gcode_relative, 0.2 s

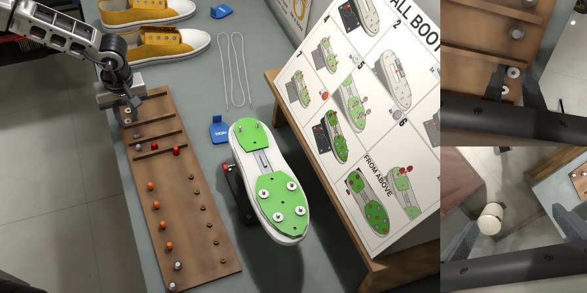R 321 -98 355, 0 0 -100, 0 100 0, 110. L 188 548 21, 0 0 -100, -91 -42 0, 26. Base. Camera 474 -176 873, -5 61 -79, 100 9 0

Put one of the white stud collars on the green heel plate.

T2 G91 G1 X0.0 Y0.0 Z0.0 A0.0 B0.0 C0.0 S0.0
